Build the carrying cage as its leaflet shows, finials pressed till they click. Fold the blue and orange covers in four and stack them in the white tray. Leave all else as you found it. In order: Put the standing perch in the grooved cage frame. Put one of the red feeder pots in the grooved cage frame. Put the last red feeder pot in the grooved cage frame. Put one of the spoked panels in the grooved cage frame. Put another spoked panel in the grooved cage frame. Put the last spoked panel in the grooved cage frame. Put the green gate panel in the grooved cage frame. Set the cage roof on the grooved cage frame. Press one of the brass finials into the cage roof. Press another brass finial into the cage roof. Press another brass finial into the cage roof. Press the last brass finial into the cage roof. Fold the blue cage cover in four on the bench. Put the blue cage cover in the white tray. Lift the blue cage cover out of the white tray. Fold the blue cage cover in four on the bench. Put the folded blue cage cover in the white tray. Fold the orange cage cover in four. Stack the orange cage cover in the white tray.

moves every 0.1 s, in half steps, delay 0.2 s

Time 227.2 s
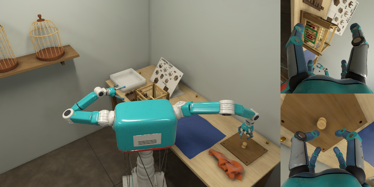C536 R696814529500600500447500585054t500466623i534500623m500534623r466500623e636726511 L453772629574540554460461583126t500573623i573500623m500427623r427500623e361774555

R507510488
R502502496
hold
hold
R498510500500502500500t500504500i496500500m500497500r504500500
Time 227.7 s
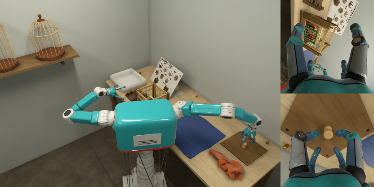C536 R699818525500600500447500585054t500466623i534500623m500534623r466500623e637729511 L453772629574540554460461583126t500573623i573500623m500427623r427500623e361774556

R498520500i495500500m500496500r505500500
R498526500t500504500m500496500r505500500e507510508
R498526500i495500499m500496500r504500499
R498526500t500506498i490500497m500491497r510500497
R498526500498502500500t500501499i497500499m500498499r503500499
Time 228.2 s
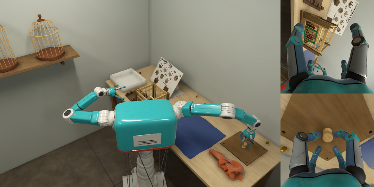C536 R698823525500600500447500585046t500471623i529500623m500530623r471500623e638731512 L453772629574540554460461583126t500573623i573500623m500427623r427500623e361774556

R498522498t500500501i502500501m500501501r498500501
R500516500e499520490
R500508500t500499501r497500501
hold
hold
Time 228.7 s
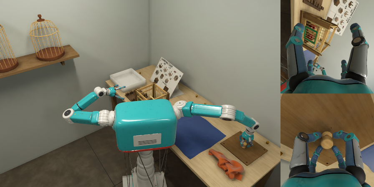C536 R698829525500600499448501585043t500472623i528500623m500528623r472500623e639736511 L453772629574540554460461583126t500573623i573500623m500427623r427500623e361774556

hold
Rt500505500i495500500m500495500r505500500
hold
Rt500505500i495500500m500495500
Rt500505500i495500500m500495500r505500500
Rt500505500i495500500m500495500r505500500
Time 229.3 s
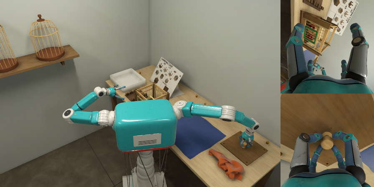C536 R698829525500600499448501585035t500476623i524500623m500524623r476500623e639736511 L453772629574540554460461583126t500573623i573500623m500427623r427500623e361774556

Rt500505500i495500500m500495500
Rt500499500i494500500m500494500r505500500
Ri499500500m500494500r505500500
Rt500507497i492500496m500493497r506500497
Rt500517492i480500489m500483490r517500490
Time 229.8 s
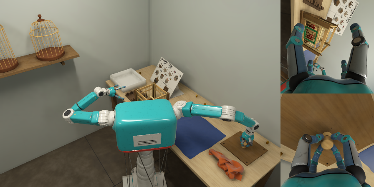C536 R698829525500600499448501585028t500477624i521500624m500518624r481500624e639736511 L453772629574540554460461583126t500573623i573500623m500427623r427500623e361774556

Rt500520491i475500486m500479487r522500487
hold
Rr520499489
Ri477499487r520499489
Ri477499487r520499489
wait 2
R500488498
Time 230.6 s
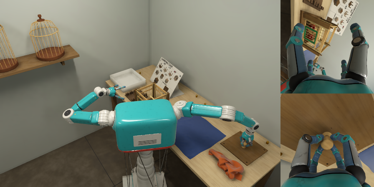C536 R698829525500600499448501585024t500480623i519500623m500517623r482500622e639736511 L453772629574540554460461583126t500573623i573500623m500427623r427500623e361774556

R500478498
R498472498
R498470500t500519490i475499486m501478487r521499488
R500470500t500521489i473499484m501476485r524499486
R500472500t500523487i470499481m501473482r527499483
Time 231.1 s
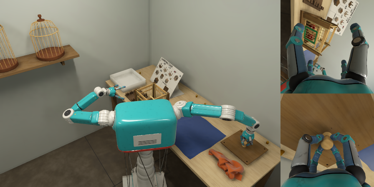C536 R698825525500600499448501586024t500480623i519500623m500517623r482500622e638733510 L453772629574540554460461583126t500573623i573500623m500427623r427500623e361774556

R500482500t500524486i469499479m501472481r528499482
Ri469498479r527498482
Ri469498480m501473482r527498483
Rt500523487i469498480m501473482r527498483
Ri469498480m501473482r527498483
Ri469498480m501473482r527498483
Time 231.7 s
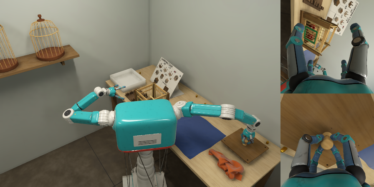C536 R698821525500600499448501585023t500480623i519500623m500517622r482500622e637731510 L453772629574540554460461583126t500573623i573500623m500427623r427500623e361774556

Ri469498480m501473482r527498483
Ri469498480m501473482r527498483
R498494500i469498479m501473482r527498482
R495482512i469498479m501473482r527498482
R491468523500498498500i469498479m501473482r527497482e497466514
R485454541i469497479m501473482r527497482e495452522
R481446551498498500500t500524486i469497479m501473482r527497482
R477444555i469497479m501473482r527497482
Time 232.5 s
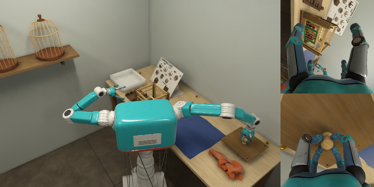C536 R697817528501600499447501585023t500480623i519500623m500517622r483500622e636725512 L453772629574540554460461583126t500573623i573500623m500427623r427500623e361774556

R475446555498498502500i469497479m501473482r527497482
R470448556i469497479m502473482r527497483
R468452558i469497479m502473482r527497483
R466454558i469497479m502473482r527497482
R462456558500500500500i469497479m502473482r527497483
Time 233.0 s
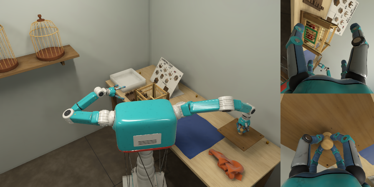C536 R690804544500600498446502584023t500480623i519500623m500517622r483500622e633716515 L453772629574540554460461583126t500573623i573500623m500427623r427500623e361774556

R460460558i469497479m502473482r527497483
R460462558i469497479m502473482r527497483
R460462558i469497479m502473482r527497483
R458462557i469497479m502473483r527496483
R458462557i469497479m502473483r527496483
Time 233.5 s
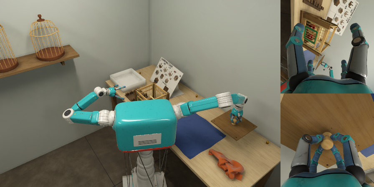C536 R678794561500600497446502584023t500480623i519500623m500517622r483500622e630710517 L453772629574540554460461583126t500573623i573500623m500427623r427500623e361774556

R458462559i468496479m502473483r527496483
R458464559500498500500i468496479m502473483r527496483
R456464557i468496479m502473483r527496483
R454464555i468496479m502474483r527496483
R452466555i468496479m502474483r526496483
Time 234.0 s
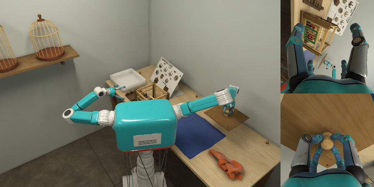C536 R668786575500600497446503584023t500480623i519500623m500517622r483500622e629707521 L453772629574540554460461583126t500573623i573500623m500427623r427500623e361774556

R449468553i468496478m502474483r526496483
R445472549i468496478m502474483r526496483
R439474544i468496478m502474483r526496483
R435476542i468496478m502474483r526496483e509506515
R433478540i468496478m502474483r526496483e515514513
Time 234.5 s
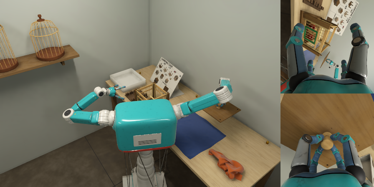C536 R654779590500600497446502584023t500480623i519500623m500517622r483500622e629706525 L453772629574540554460461583126t500573623i573500623m500427623r427500623e361774556

R433480538i468496478m502474483r526496483
R432480536i468496479m502474484r526496484
R432480534i468496479m502474484r526496484
R430482536i468496478m502474484r526496484
R436484534i468496478m502474484r526496484
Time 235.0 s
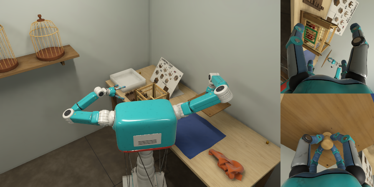C536 R636774600500600498446502584023t500480623i519500623m500517622r482500622e633708530 L453772629574540554460461583126t500573623i573500623m500427623r427500623e361774556

R461488520i468496478m502474484r526496484
R486492505i468496478m502474484r526495484
Ri468496478m502475484r526495484
Ri468496478m503475484r526495484
R496494502i468496478m503475484r526495484
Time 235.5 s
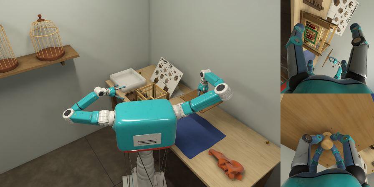C536 R625772606500600498446502584023t500480623i519500623m500517622r482500622e635710535 L453772629574540554460461583126t500573623i573500623m500427623r427500623e361774556

R471490516i468496478m503475484r526495484
R446484529i468496478m503475485r526495484
R434482536i468495478m503475485r526495484
R430482536i468495478m503475485r526495484
R430484536498500500500i468495478m503475485r526495484
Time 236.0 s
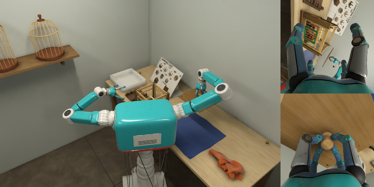C536 R617770610500600498446502584023t500480623i519500623m500517622r482500622e638714543 L453772629574540554460461583126t500573623i573500623m500427623r427500623e361774556

R432484534i468495478m503475485r526495484e538622623
R434486536i468495478m503475485r526495484e514606621
R428486536502500500500i468495478m503475485r526495484e487564611
R424488531i468495478m503475485r526495484e474530593
R426490529i467495478m503475485r526495484e469510578
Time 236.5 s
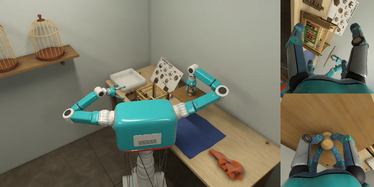C536 R599767620500600497446503584023t500480623i519500623m500517622r482500622e643738572 L453772630574540554460461583126t500573623i573500623m500427623r427500623e361774556

R428494530i467495477m503475485r525495484e463500572
R428496530i467495477m503476485r525495484e460492566
R426496529i468495478m503476485r525495484e458482557
R426494527i468495478m503476485r525495484e455476553
R426496527i468495478m503476486r525494485e453474549
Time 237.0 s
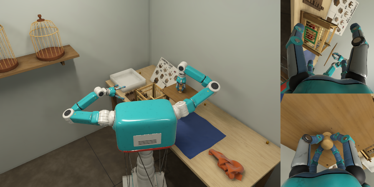C536 R579766628500600497446503584023t500480623i519500623m500517622r482500622e633737592 L453772630574540554460461583126t500573623i573500623m500427623r427500623e361774556

R426496529i468495478m503476486r525494485e449474547
R426496529i468495478m503476486r525494485e447476545
R426496527i468495478m503476486r525494485e443476543
R428496528i468495478m503476486r525494485e441484542
R428496530i467495478m503476486r525494485e439494542
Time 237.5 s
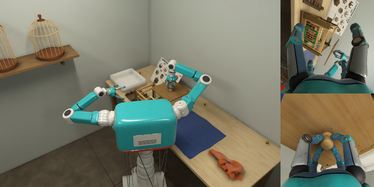C536 R559766636500600497446503584023t500480623i519500623m500517622r482500622e618730605 L453772630574540554460461583126t500573623i573500623m500427623r427500623e361774556

R426496529i467495478m503476486r525494485e433498542
R426500527i468495478m503476486r525494485e433500538
R428502528i468495478m503476486r525494485e432500534
R430504528i468495478m503476486r525494485
R438506524i468494478m503476486r525494485
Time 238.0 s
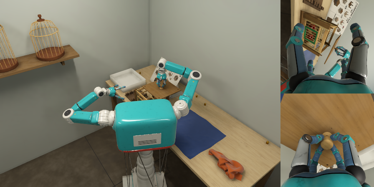C536 R539767644500600497446503584023t500480623i519500623m500517622r482500622e600729615 L453772630574540554460461583126t500573623i573500623m500427623r427500623e361774556

R449510521i468494478m503476486r525494485
R461510514i468494478m503476486r525494485
R473506508i468494478m503477486r525494485
R486502503i468494478m503477487r525494485
Ri468494478m503477487r525494485
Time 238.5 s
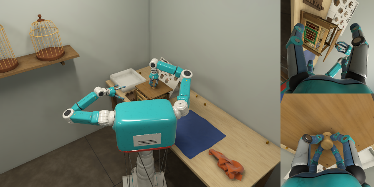C536 R525771650500600497446503584023t500480623i519500623m500517622r482500622e588731620 L453772630574540554460461583126t500573623i573500623m500427623r427500623e361774556

Ri468494478m503477487r525494485
Ri468494478m504477486r525494485
Ri468494478m504477486r525494485
Ri468494478m504477487r525493485
Ri468494478m504477487r525493485
Ri468494478m504477487r525493485
Ri468494478m504477487r525493485
Ri468494478m504477487r525493485
Rt501524485i468494477m504477486r525493485
R500492496t501524485i468494477m504477486r525493485
Ri468494478m504477487r525493485
Rt501524486i469494479m504477487r525493485
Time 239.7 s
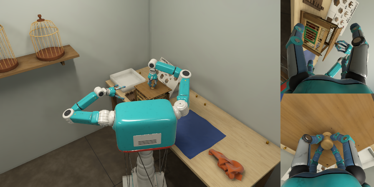C536 R524771650500600497446503584023t500480623i519500623m500517622r482500622e587731620 L453772630574540554460461583126t500573623i573500623m500427623r427500623e361774556

Rt501524486i469494479m504477487r525493485
Rt501524486i469494479m504477487r525493485
R500498500t501524486i469494479m504477487r524493486
R498502502t501524486i469494479m504477487r524493486
R496506502t501524486i468494479m504477487r524493486
R496508502t501524486i468494478m504477487r524493485
R496508502i468493478m504477486r524493485
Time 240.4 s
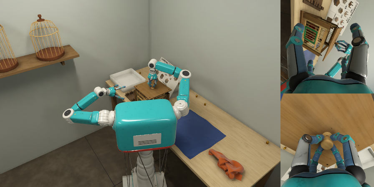C536 R523772651500600497446502584023t500480623i519500623m500517623r482500622e587732620 L453772630574540554460461583126t500573623i573500623m500427623r427500623e361774556

R496506502t501524486i469493479m504477487r524493485
R496506502t501524486i469493479m504477487r524493485
R496506504t501524486i469493479m504477487r524493485
R498504502t501524486i468493478m504477487r524493485
Rt501524486i468493478m504478487r524493485
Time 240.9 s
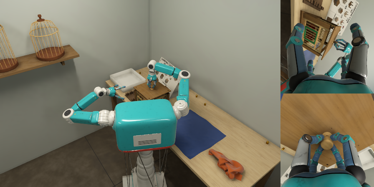C536 R522775652500600497446502584023t500480623i519500623m500517623r482500622e586733621 L453772630574540554460461583126t500573623i573500623m500427623r427500623e361774556

Ri469493478m504478487r524493485
Rt501524486i469493479m504478487r524493485
Ri469493478m504478487r524493485
Ri468493478m504478487r524492485
Ri468493478m504478487r524492485
Ri469493478m504478487r524492485
Rt501524486i469493479m504478488r524492486
R500496498t501524486i469493479m504478488r524492486
R500498498500498502500i468493478m504478487r524492485
R498500496i468493478m504478487r524492485
R500500496i469493478m504478487r524492485
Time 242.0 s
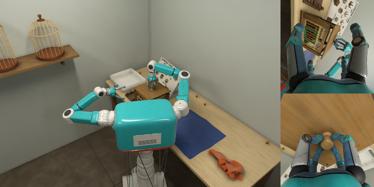C536 R522776652500600497446502584023t500480623i519500623m500517623r482500622e586734621 L453772630574540554460461583126t500573623i573500623m500427623r427500623e361774556

R500500498t501524486i469493479m504478488r524492486
R500502498t501524486i469493479m504478488r524492486
R500502498i468493478m504478487r524492485
R500502498i468493478m504478487r524492485
R500500498t501524486i469493479m504478488r524492486
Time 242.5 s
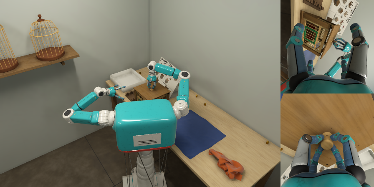C536 R522778652499600497445502584023t500480623i519500623m500517623r482500622e586735621 L453772630574540554460461583126t500573623i573500623m500427623r427500623e361774556

R498502498t501524486i469493479m504478488r524492486
R498502498t501524486i469493479m504478488r524492486
R500502498i468493478m505478487r524492485
R500500498i468493478m505478487r524492485
R500500498t501524486i469493479m505478488r524492486
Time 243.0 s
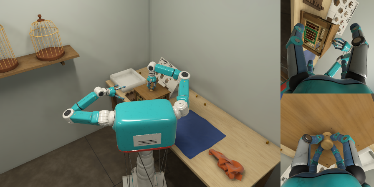C536 R522779652499600497445502584023t500480623i519500623m500517623r482500622e586736621 L453772630574540554460461583126t500573623i573500623m500427623r427500623e361774556

R500500498t501524486i469493479m505478488r524492486
R500502498t501524486i469493479m505478488r524492486
R500502498t501524486i468493479m505478488r524492486
R500502498t501524486i468493479m505478488r524492486
R500502498t501524486i468492479m505478488r524492486
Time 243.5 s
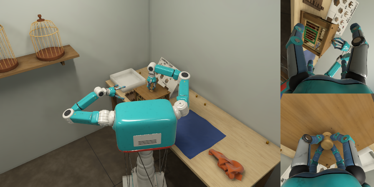C536 R522781652499600497445502584023t500480623i519500623m500517623r482500622e586737621 L453772630574540554460461583126t500573623i573500623m500427623r427500623e361774556

R500496498t501524486i469492479m505478488r524492486
Rt501524486i469492479m505478488r524492486
Rt501524486i469492479m505478488r524492486
Rt501524486i468492478m505479488r523492486
Rt501524486i468492478m505478488r523491486
Rt501524486i469492479m505479488r523491486
R500498498t501522487i470495480m502480489r523495487
Rt500510496i486497494m502491496r510497496
Rt500499500i500500501m500501500r499500500
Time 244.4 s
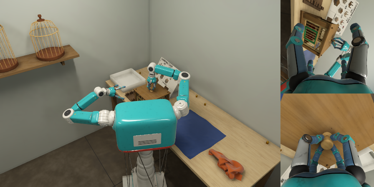C536 R522781652499600497445502584025t500480623i519500623m500518623r482500622e587737621 L453772629574540554460461583126t500573623i573500623m500427623r427500623e361774556

Rt500498500i502500500m500502500r498500500
R500498498t500497500i503500500m500503500r498500500
Rt500497500i503500499m500503500r497500500
Rt500494500i507500499m500508500r493500500
Rt500496500i505500500m500507500
Ri504500500
hold
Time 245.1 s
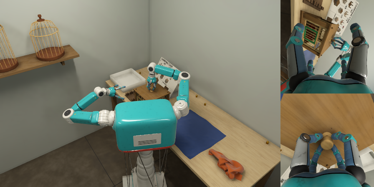C536 R522781652499600497445502584037t500474623i525500623m500524623r476500623e586737621 L453772630574540554460461583126t500573623i573500623m500427623r427500623e361774556

hold
hold
R500474498t500501500i499500500m500499500
R506450496502502500500
R534442494502506498500
R567452490500512498500
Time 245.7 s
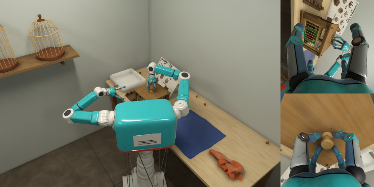C536 R522778652499600497445502584041t500473623i527500623m500527623r473500623e586734621 L453772630574540554460461583126t500573623i573500623m500427623r427500623e361774556

R589474488500516500500
R599496488502518500500
R603504486502518500500
R603506486500518500500e585498453
R603506486500518500500e577498451
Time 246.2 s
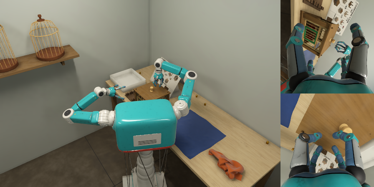C536 R542771650500600499456501590039t500474623i527500623m500527623r473500623e606733614 L453772630574540554460461583126t500573623i573500623m500427623r427500623e361774556

R603504488502518498500
R603504488502518498500
R601506488500518500500
R601512490500518500500
R598520496500516498500
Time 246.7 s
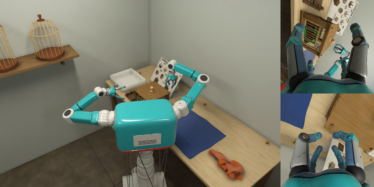C536 R570773647500600500472500596039t500474623i527500623m500527623r473500623e625733599 L453772630574540554460461583126t500573623i573500623m500427623r427500623e361774556

R596530504500516498500
R594540510500518500500
R591544512500518500500
R589544512502516500500
R589542512502516500500e518504471
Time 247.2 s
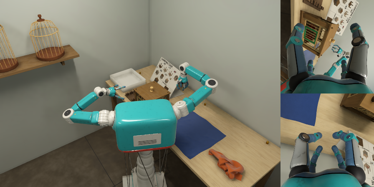C536 R596781648500600500488500599039t500474623i527500623m500527623r473500623e636736587 L453772629574540554460461583126t500573623i573500623m500427623r427500623e361774556

R589542512500516500500e513504477
R591544514500516500500
R591546514500516500500
R591544512500516500500
R589542512502516500500
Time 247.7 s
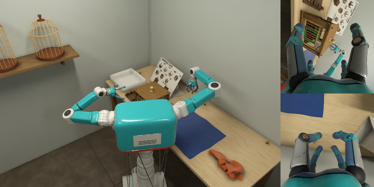C536 R620794652500600500503500600039t500474623i527500623m500526623r473500623e639739582 L453772629574540554460461583126t500573623i573500623m500427623r427500623e361774556

R589544512502518498500
R587548512500516498500
R577558511500512500500
R563570512500510500500
R546572509
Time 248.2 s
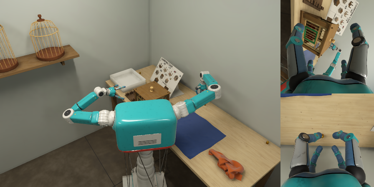C536 R646809656500600500519500598039t500474623i527500623m500526623r473500623e639745584 L453772629574540554460461583126t500573623i573500623m500427623r427500623e361774556

R528566506
R516550503
R510536501e494512508
R506518500
hold
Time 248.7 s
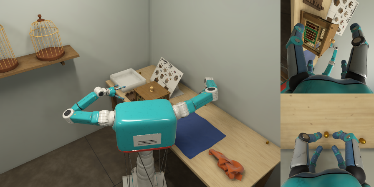C536 R653824658500600500521500598039t500474623i527500623m500526623r473500623e637754589 L453772629574540554460461583126t500573623i573500623m500427623r427500623e361774556

hold
hold
R500506500t500501500i499500500m500499500
R502518498502500500500t500507497i490500497m500490497r509500497
R502524498t500502500i497500500m500497500r502500500
R504522498t500505498i493500498m500493498r507500498
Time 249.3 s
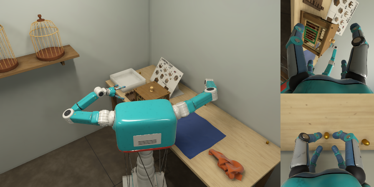C536 R654827658500600500521500598038t500474623i526500623m500526623r473500623e637755590 L453772629574540554460461583126t500573623i573500623m500427623r427500623e361774556

R502518498t500511495i485500493m500485493r515500494
R502514498t500501500i499500500m500499500r501500500
Rt500495503i506500503m500506503r495500503
Rt500492504
hold
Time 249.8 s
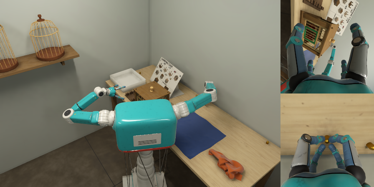C536 R655833657500600501521499598019t500482620i515500620m500515620r483500620e636758590 L453772629574540554460461583126t500573623i573500623m500427623r427500623e361774556

hold
R500500500
R500504500i501500500m500501500
R500508500
R502508498
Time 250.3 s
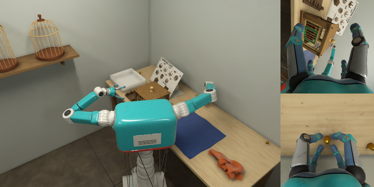C536 R655834658500600501521499598034t500476623i523500623m500523623r476500623e636758590 L453772629574540554460461583126t500573623i573500623m500427623r427500623e361774556

R502506498498500500500
R502504500
R500502500
hold
hold
